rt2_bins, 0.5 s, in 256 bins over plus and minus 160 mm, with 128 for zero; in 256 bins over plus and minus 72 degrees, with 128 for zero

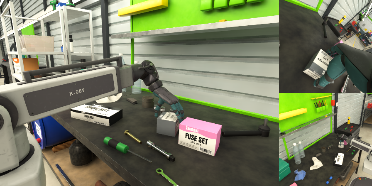R 624 -114 66, -1 0 -100, 37 -93 0, 93, tips 15 -10 122, 21 104 119, 4 105 123, -13 106 119, -28 102 98. Camera 57 -511 344, 67 70 -24, 72 -69 0

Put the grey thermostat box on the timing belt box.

0 128 128 122 128 128 128 5 128 132 128 128 124 130 128 125 128 128 124 128 128 126 130
